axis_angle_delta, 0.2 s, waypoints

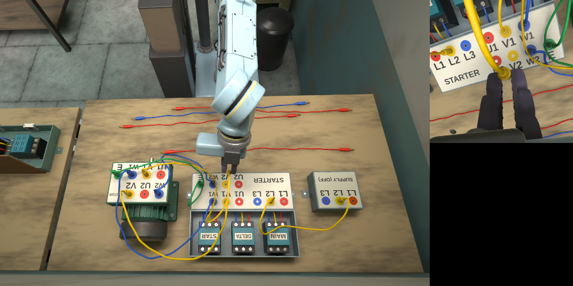R 30 -568 205, -6 -39 -92, -99 13 0, 10. Base. Camera 13 -753 779, -3 40 -92, 100 -1 -4

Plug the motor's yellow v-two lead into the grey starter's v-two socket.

position: -0.7 0.1 -3.4; rotation: -0.84 0.06 0.54 8.9; gripper: 0.0
base: 0.0 0.0 0.0
